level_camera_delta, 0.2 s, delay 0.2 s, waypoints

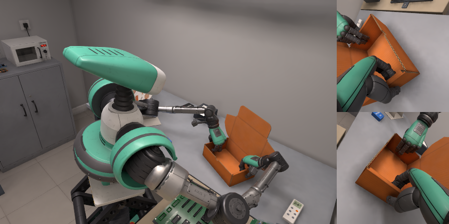R 411 795 728, 3 100 8, -44 -6 90, 4, tips 16 37 124, 22 56 123, 6 56 123, -10 43 55, -22 42 51. L 292 806 913, 7 96 26, -44 -20 88, 5, tips 16 -31 124, 22 -52 122, 5 -51 121, -10 -44 55, -22 -42 51. Base. Camera 843, 3 54 84, 100 -5 0

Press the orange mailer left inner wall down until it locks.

R500502500500501501496t504527488i499491496m500491495r500500501l500500499 L498506501499500501507t500503499i500496500m500496500r500501502l501501500 B500500500
